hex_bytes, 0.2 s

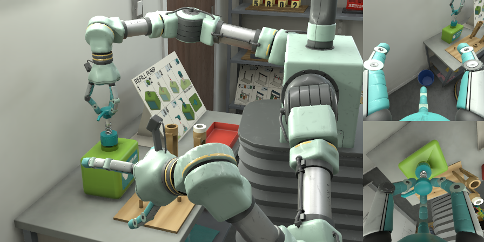R -236 544 1366, 0 100 0, 98 0 20, 33, tips 0 -25 146, 21 12 146, -21 12 146. L -105 441 761, -60 42 68, 61 -31 73, 142, tips 0 82 147, 71 -41 147, -71 -41 147. Base. Camera 813, -1 40 92, 100 1 0

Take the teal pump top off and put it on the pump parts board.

8017FD724800800800DFE8007DC81483081D81C7DD81A827800800800800800800000800800800800800800800800800800800800
